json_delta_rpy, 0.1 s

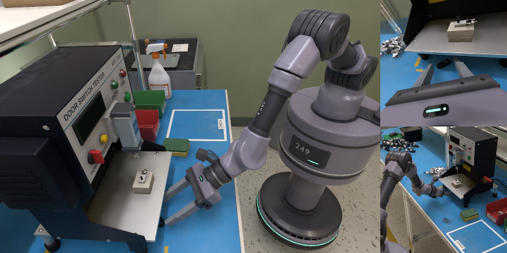R 726 -120 34, 79 -34 -52, -40 -92 0, 64. Camera 887 203 584, -49 -62 -61, -76 65 -5

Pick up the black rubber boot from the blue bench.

{"arm": {"position": {"x": 6.3, "y": -3.4, "z": -4.0}}}
